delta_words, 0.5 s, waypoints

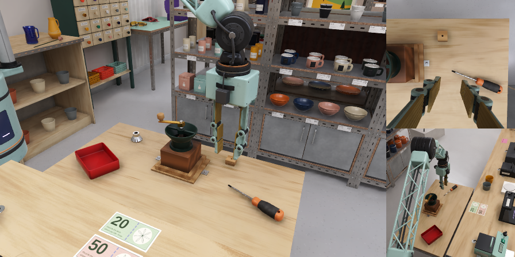R 115 453 695, 3 100 1, 83 -2 -56, 50. Base. Camera 1417, 1 49 87, 100 -2 0

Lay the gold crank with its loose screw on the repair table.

R left 65 up 36 away 54 tipaway 1 cw 43 B500500500
